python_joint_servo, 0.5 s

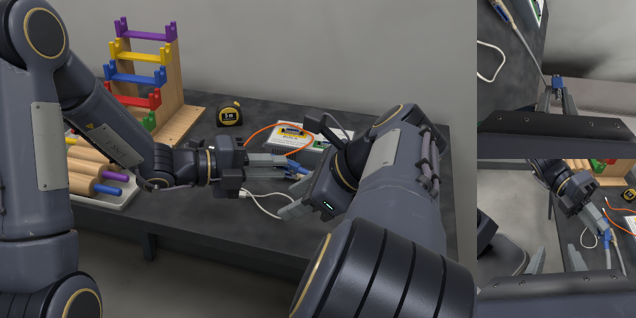R joints -39 57 -2 57 28 73 78, 440 240 171, -32 59 -74, 76 63 18, 42. L joints 48 16 5 124 109 57 -74, 488 362 143, 95 -27 -14, 12 -7 99, 18. Torso joints 410. Camera 133 -220 631, 35 75 -57, 90 -44 -2
right.servo_j([-0.676, 0.993, -0.029, 0.987, 0.493, 1.272, 1.355])
right.gripper.move(0.042)
left.servo_j([0.839, 0.273, 0.093, 2.163, 1.898, 0.995, -1.285])
left.gripper.move(0.018)
torso.move(0.410)

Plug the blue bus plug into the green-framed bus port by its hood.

right.servo_j([-0.682, 0.815, -0.039, 1.276, 0.511, 1.185, 1.297])
left.servo_j([0.779, 0.291, 0.091, 1.849, 1.441, 0.847, -0.458])
left.gripper.move(0.000)
